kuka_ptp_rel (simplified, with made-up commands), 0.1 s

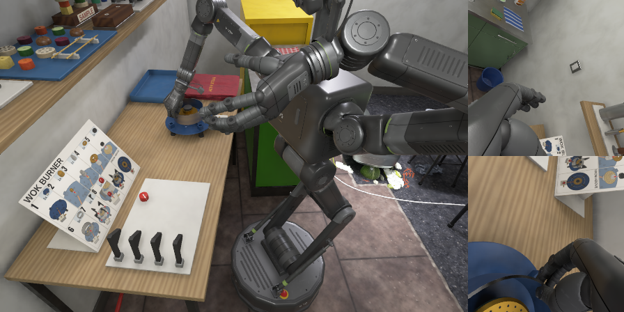R joints -33 124 -36 99 63 15 18, 309 -583 119, -1 -34 -94, 85 50 -19, 0, tips 15 42 124, 23 53 125, 6 52 125, -10 43 56, -22 42 51. L joints 17 124 31 125 -80 50 -28, 378 215 684, 68 -72 -16, -63 -68 36, 96, tips 15 12 123, 21 -106 124, 4 -106 125, -13 -107 122, -28 -104 102. Torso joints 382. Base. Camera 527 593 901, -30 -67 -68, -91 42 -1

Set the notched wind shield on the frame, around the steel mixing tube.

R: PTP_REL {A1 -0.06, A2 -0.51, A3 0.18, A4 -0.14, A5 -0.08, A6 -0.24, A7 -0.30}
